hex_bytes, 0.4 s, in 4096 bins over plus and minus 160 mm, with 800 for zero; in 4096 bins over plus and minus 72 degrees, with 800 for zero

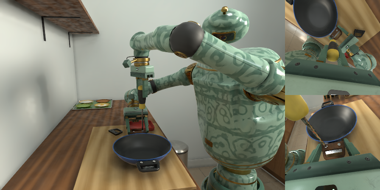R -23 314 786, 13 57 -81, -99 1 -16, 71. L -2 148 786, 1 100 2, -57 -1 82, 29. Base. Camera 384, 0 19 98, 100 1 0

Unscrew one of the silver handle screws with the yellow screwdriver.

80080080080080080071481082B7FE7FA7F827EFF7800800800
